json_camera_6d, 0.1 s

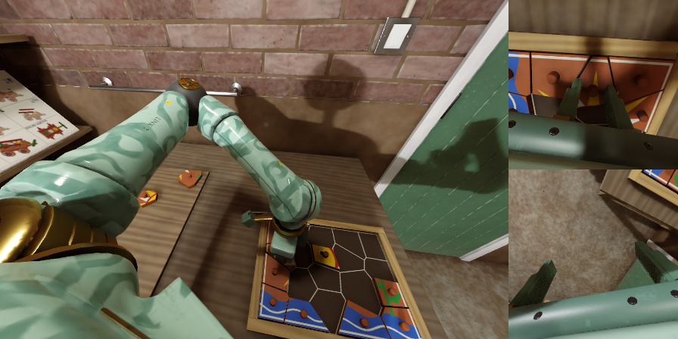R 469 257 141, 0 74 67, -48 -59 65, 110. L 71 209 441, 0 75 66, 32 -63 71, 32. Base. Head 37 42. Camera 1285, 0 -74 -67
{"right": {"position": [0.469, 0.257, 0.141], "rotation": [-0.880, 0.320, -0.352, -0.476, -0.594, 0.649], "gripper": 0.110}, "left": {"position": [0.071, 0.209, 0.441], "rotation": [-0.948, -0.210, 0.238, 0.318, -0.629, 0.710], "gripper": 0.032}, "base": [0.000, 0.000, 0.000], "head": [0.644, 0.731]}

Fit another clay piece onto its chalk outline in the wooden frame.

{"right": {"position": [0.469, 0.257, 0.142], "rotation": [-0.880, 0.320, -0.352, -0.476, -0.594, 0.649], "gripper": 0.110}, "left": {"position": [0.072, 0.207, 0.439], "rotation": [-0.948, -0.210, 0.238, 0.318, -0.629, 0.710], "gripper": 0.032}, "base": [0.000, 0.000, 0.000], "head": [0.644, 0.731]}
